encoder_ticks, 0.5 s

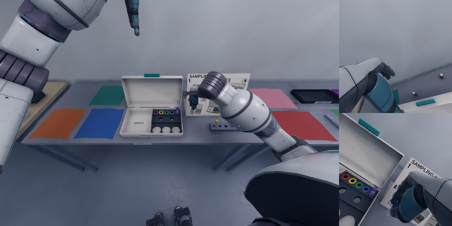R joints 32 48 -23 133 28 -100 55, 553 -268 186, -1 0 -100, 97 -24 -1, 8, tips 20 41 153, 29 68 155, 6 71 155. L joints 99 17 -55 85 49 -104 51, 786 -22 530, -1 0 -100, -100 0 1, 119, tips 22 14 152, 30 -130 154, 6 -130 154. Torso joints 549. Base. Head -14 50. Camera 130 -19 674, 62 -15 -77, -24 -97 0
2416,2592,1788,3566,2369,911,2672,8,20,41,153,29,68,155,6,71,155,3169,2237,1426,3020,2608,860,2630,119,22,14,152,30,-130,154,6,-130,154,549,0,0,2048,1889,2617

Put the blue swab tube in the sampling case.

2526,2450,1663,3489,2268,851,2682,0,23,59,148,29,56,151,7,66,152,3169,2237,1426,3021,2608,861,2631,119,22,14,152,30,-130,154,6,-130,154,549,0,0,2048,1888,2617
